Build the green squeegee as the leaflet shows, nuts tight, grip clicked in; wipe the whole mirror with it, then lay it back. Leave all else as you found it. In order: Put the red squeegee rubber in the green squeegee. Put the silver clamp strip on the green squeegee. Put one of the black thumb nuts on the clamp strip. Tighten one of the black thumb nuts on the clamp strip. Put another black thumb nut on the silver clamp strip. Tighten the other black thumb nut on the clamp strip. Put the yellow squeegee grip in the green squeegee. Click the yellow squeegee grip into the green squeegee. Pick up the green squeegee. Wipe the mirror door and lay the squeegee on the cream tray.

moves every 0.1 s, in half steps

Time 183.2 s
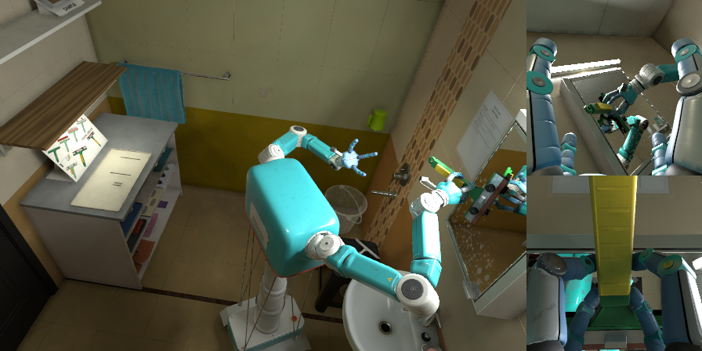C543 R685693458585499553537429440038t500475621i526500622m500526622r474500621e617710367 L615721520516430431405508470126t500573623i573500623m500427623r427500623e560767618

R509502546i461494471m497463476r540494472
R509502546t500529482i461494471m497463476r540494472
R509502546i461494471m497463476r540494472
R510502544i461494471m497463476r540494472
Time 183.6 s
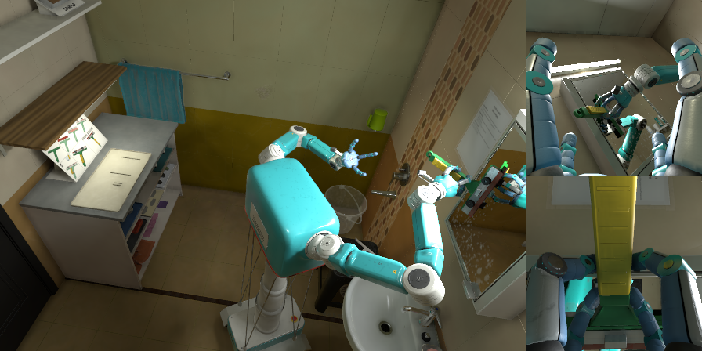C543 R686693467585499553537429440038t500475621i526500622m500526622r474500621e622708374 L615721520516430431405508470126t500573623i573500623m500427623r427500623e560767618

R510500544t500528483i461494471m497463476r539494472
R509500546t500529482i461494471m497463476r539494472
R509502546i461494471m497463476r539494472
R509502546i461494471m497463476r539494472
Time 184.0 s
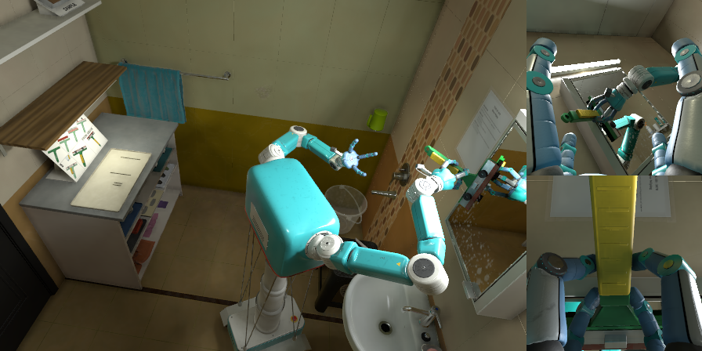C543 R687693475585499553537429440038t500475621i526500622m500526622r474500621e627705381 L616721520516430431405508470126t500573623i573500623m500427623r427500623e560767618

R509502546i461494471m497463476r539494472e503504500
R510502544t500528483i461494471m497463476r539494472e501502498
R510502544t500529482i461494471m497463476r539494472
R510502544i461494471m497463476r539494472
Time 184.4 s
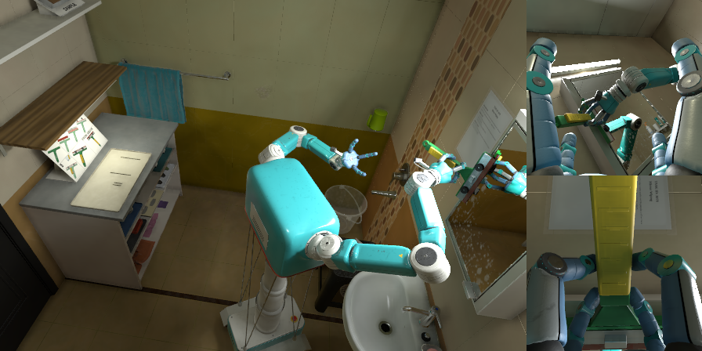C543 R688693484585499553537429440038t500475621i525500622m500526621r475500621e631703389 L615721520516430431405508470126t500573623i573500623m500427623r427500623e560767618

R510502541i461494471m497463476r539494472
R509502536t500528484i461494471m497464477r539494473
R505502523i461494471m497464477r539494472
R505502511500498500500t500528483i461494471m497464478r539494473
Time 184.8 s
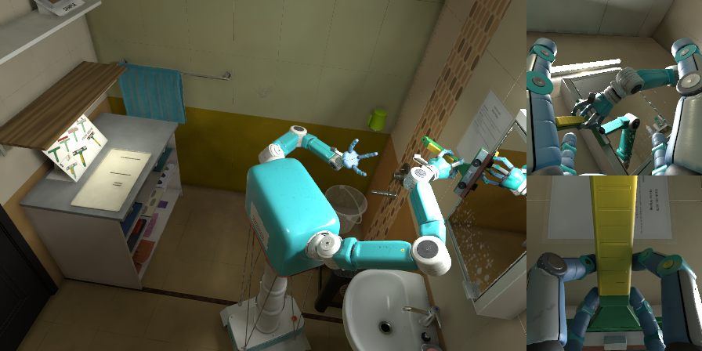C543 R689693489585499553537429440037t500475621i525500622m500525621r475500621e633702394 L616721521516430431405508470126t500573623i573500623m500427623r427500623e560767618

Rt500529482i461494470m497464477r539494472
Ri461494470m497464477r539494472
R504502505t500528483i461494471m497464478r539494473
R494502508i461494471m497464478r539494473
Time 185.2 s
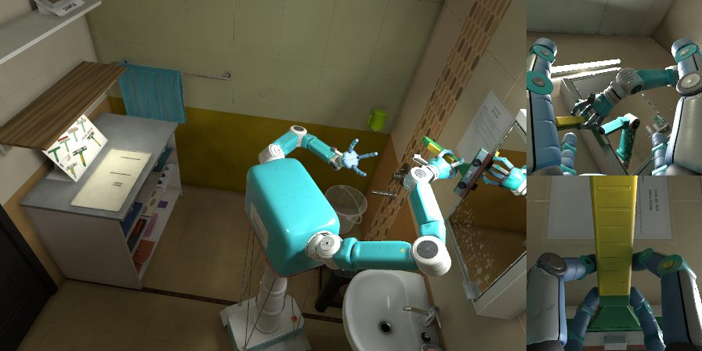C543 R688693489584499554537429440038t500475621i525500622m500525621r475500621e633702394 L616721520516430431405508470126t500573623i573500623m500427623r427500623e560767618

R483502510i461494471m497464478r539494473
R472502515i461494471m497464478r539494473
R465500515i461494470m497464477r539494472
R467500511500498500500i461494470m497464477r539494472
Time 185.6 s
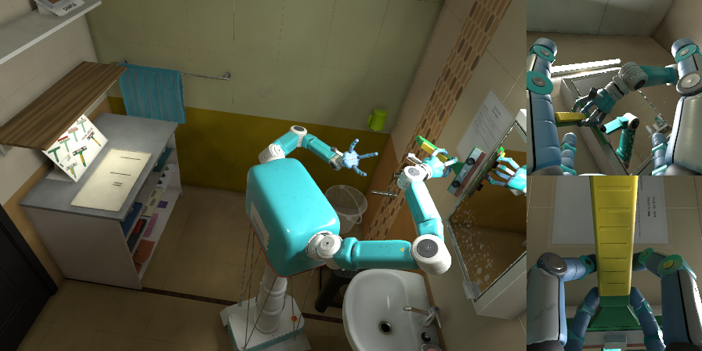C543 R682693490584499554538429440038t500475621i525500622m500526621r475500621e633701395 L616721521516430431405508470126t500573623i573500623m500427623r427500623e560767618

R477500508i461494470m497464477r539494472
R491500506i461494470m497464477r539494472
R498502506i461494470m497464477r539494472
Ri461494470m497464477r539494472
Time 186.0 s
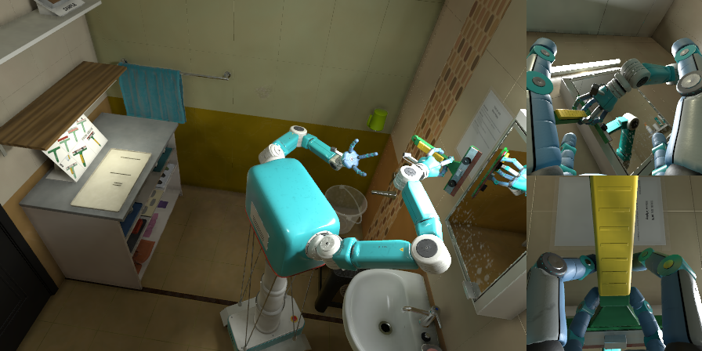C543 R680693491584499555538429440038t500475621i525500622m500526621r475500621e632700395 L616721520516430431405508470126t500573623i573500623m500427623r427500623e560767618

Ri461494470m497464477r539494472
Ri461494470m497464477r539494472
Ri461494470m497464477r539494472
R502500504i461494470m497464477r539494472
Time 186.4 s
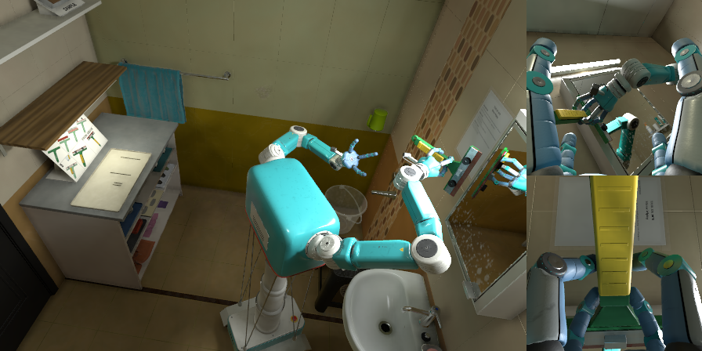C543 R680693491584499555538429440038t500475621i525500622m500526621r475500621e632701395 L616721520516430431405508470126t500573623i573500623m500427623r427500623e560767618

R502500504i461494470m497464477r539494472
Ri461494470m497464477r539494472
Ri461494470m497464478r539494473
Ri461494470m497464478r539494473
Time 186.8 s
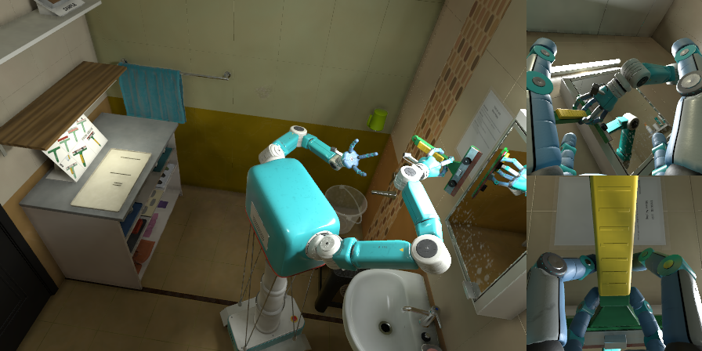C543 R680693490584499555538429440038t500475621i525500622m500526621r475500621e632701394 L616721520516430431405508470126t500573623i573500623m500427623r427500623e560767618

Ri461494470m497464478r539494473
R501504506i461494470m497464478r539494473 L503506507
R501516506i461494470m497464478r539494473e505546465 L503516507e531530478
R502532504i461494470m497464478r539494473e516578467 L503532507e530558475
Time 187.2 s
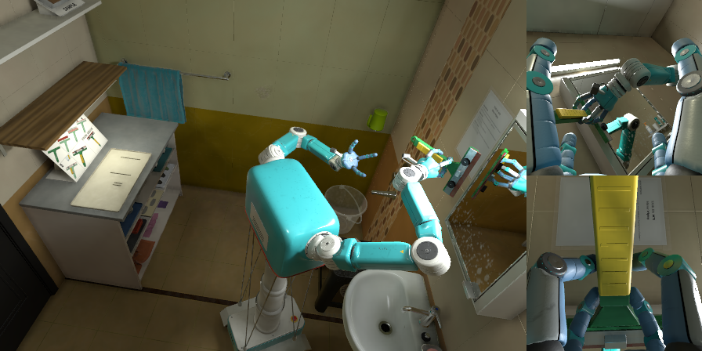C543 R679695490584499555538429440038t500475621i525500622m500526621r475500621e633703395 L616723520516430431405508470126t500573623i573500623m500427623r427500623e560769618

R504546505i461494470m497464478r539494473e518594468 L503548507e529574474
R505554506i461494470m497464478r539494473e516596470 L504556508e527576472
R503552507i461494470m497464478r539494473e512588469 L503552507e527566475
R501542506i461494470m497464478r539494473e503574468 L501546506e529558476
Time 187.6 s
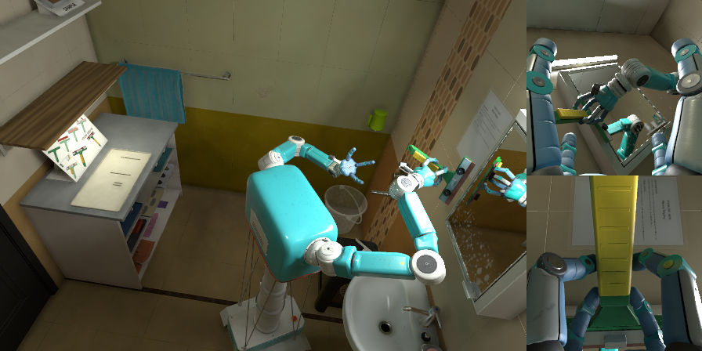C543 R680705490584499555538429440038t500475621i525500622m500526621r475500621e639721396 L616733521516430431405508470126t500573623i573500623m500427623r427500623e560783617

R499540504i461494470m497464478r539494473e500570468 L499542504e529556476
R501542506i461494470m497464478r539494473e500570468 L499542504e529554476
R501540506i461494470m497464478r539494473e500568468 L501542506e528552478
R503536507i461494470m497464478r539494473e500566468 L503540507e528550478
